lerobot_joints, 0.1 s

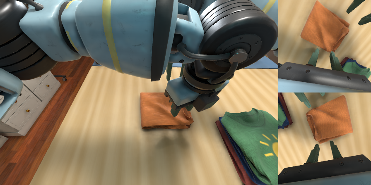R joints 136 24 -88 81 106 -104 -118, 548 -124 906, -16 -4 -99, 4 100 -4, 36. L joints 141 -4 -87 94 -81 91 -60, 410 -115 905, 12 -3 -99, 36 -93 7, 36. Torso joints 273. Base. Camera 233 1 1171, 67 1 -74, 2 -100 0
{"right_j1.pos": 135.6, "right_j2.pos": 23.9, "right_j3.pos": -87.8, "right_j4.pos": 81.4, "right_j5.pos": 105.6, "right_j6.pos": -104.3, "right_j7.pos": -117.8, "right_grip.pos": 33, "left_j1.pos": 140.6, "left_j2.pos": -4.1, "left_j3.pos": -86.5, "left_j4.pos": 94.0, "left_j5.pos": -81.5, "left_j6.pos": 90.5, "left_j7.pos": -59.8, "left_grip.pos": 33, "t1.pos": 272.6, "forward.pos": 0.0, "left.pos": 0.0, "turn_left.pos": 0.0}

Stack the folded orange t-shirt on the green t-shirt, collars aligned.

{"right_j1.pos": 135.3, "right_j2.pos": 22.4, "right_j3.pos": -87.6, "right_j4.pos": 78.8, "right_j5.pos": 105.9, "right_j6.pos": -104.7, "right_j7.pos": -119.3, "right_grip.pos": 33, "left_j1.pos": 141.1, "left_j2.pos": -3.5, "left_j3.pos": -86.8, "left_j4.pos": 95.1, "left_j5.pos": -80.9, "left_j6.pos": 90.7, "left_j7.pos": -51.6, "left_grip.pos": 33, "t1.pos": 272.6, "forward.pos": -0.2, "left.pos": -0.1, "turn_left.pos": 0.0}
